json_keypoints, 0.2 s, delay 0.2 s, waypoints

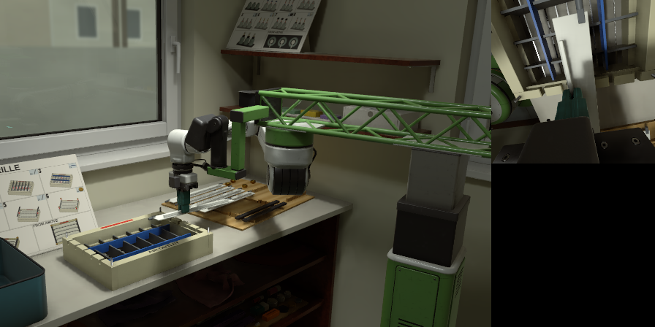R 674 60 123, -5 2 -100, 97 -22 -6, 4. Base. Camera -322 1280 678, 51 -82 -25, -84 -54 3
{"arm": {"points": [680.4, 57.1, 243.1, 662.2, 62.6, 124.0, 685.7, 57.2, 122.6]}, "base": [0.0, 0.0, 0.000]}

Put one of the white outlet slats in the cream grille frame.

{"arm": {"points": [658.8, 200.5, 243.2, 644.9, 203.6, 123.6, 664.8, 199.9, 122.9]}, "base": [0.0, 0.0, 0.001]}
